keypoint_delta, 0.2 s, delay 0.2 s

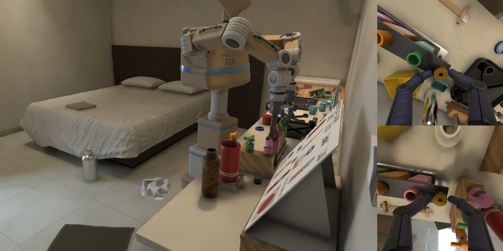R 362 392 1021, 0 100 0, -39 0 -92, 32, tips 0 -24 146, 0 24 147. L 493 391 1240, 0 100 0, -8 0 100, 31, tips 0 24 146, 0 -24 147. Base. Camera 544, 0 33 94, 100 -1 0

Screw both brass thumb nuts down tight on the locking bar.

R501499500483501483515501518t500509498i500487497 L501500500493500479506500523t500491498i500511497 B500500500
